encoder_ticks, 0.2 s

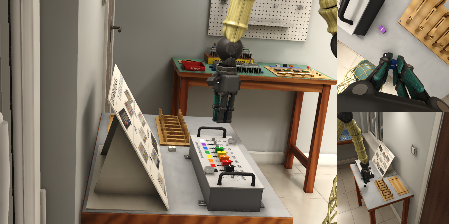R joints 159 26 -44 137 7 -9 -23, 365 -545 83, 7 3 -100, -55 -83 -7, 13. Torso joints 602. Camera 1751 53 517, -83 -48 -28, -52 85 7
3862,2349,1544,3607,2128,1943,1782,13,602

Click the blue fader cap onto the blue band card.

3852,2305,1613,3585,2192,1915,1857,0,602
